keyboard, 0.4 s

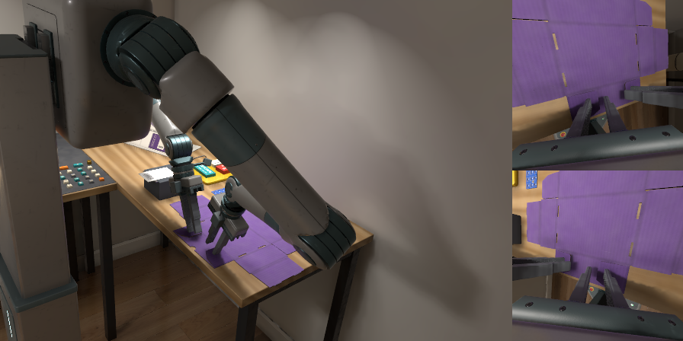R -52 737 1049, -25 92 31, 59 40 -70, 30. L -120 737 1129, 26 92 -31, 59 -40 -70, 30. Base. Camera 766, 4 42 91, 100 -10 0

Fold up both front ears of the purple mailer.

R> d23 r73 w3 L> d8 r73 w20 i1 j1
